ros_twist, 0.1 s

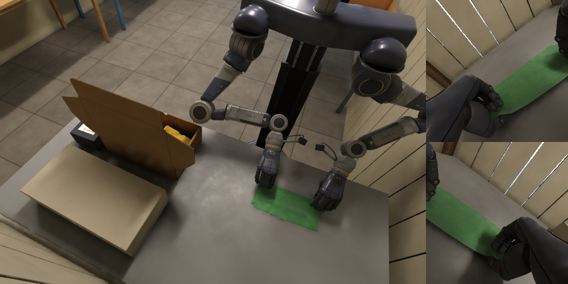R 379 41 802, 29 11 -95, 95 8 30, 13, tips 15 33 124, 21 62 126, 4 60 124, -13 63 122, -28 66 110. L 380 222 802, 29 -11 -95, -95 9 -30, 14, tips 15 -33 124, 21 -62 126, 4 -61 125, -13 -62 123, -28 -64 110. Base. Camera 858 -24 1642, -55 -21 -81, -40 92 4

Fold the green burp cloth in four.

right_twist: {linear: {x: -0.028, y: -0.004, z: 0.003}, angular: {x: -0.03, y: 0.23, z: 0.01}}
right_gripper: {position: 0.026}
right_thumb: {thumb_x: 0.000, thumb_y: 0.000, thumb_z: 0.000}
right_index: {index_x: 0.000, index_y: 0.000, index_z: 0.000}
right_middle: {middle_x: 0.001, middle_y: -0.010, middle_z: 0.002}
right_ring: {ring_x: 0.002, ring_y: 0.016, ring_z: 0.001}
right_little: {little_x: 0.000, little_y: 0.000, little_z: 0.000}
left_twist: {linear: {x: -0.031, y: 0.004, z: 0.000}, angular: {x: 0.03, y: 0.25, z: 0.00}}
left_gripper: {position: 0.026}
left_thumb: {thumb_x: 0.000, thumb_y: 0.000, thumb_z: 0.000}
left_index: {index_x: 0.000, index_y: 0.000, index_z: 0.000}
left_middle: {middle_x: 0.001, middle_y: 0.009, middle_z: 0.001}
left_ring: {ring_x: 0.000, ring_y: -0.017, ring_z: 0.002}
left_little: {little_x: 0.000, little_y: 0.000, little_z: 0.000}
cmd_vel: {linear: {x: 0.000, y: 0.000}, angular: {z: 0.00}}
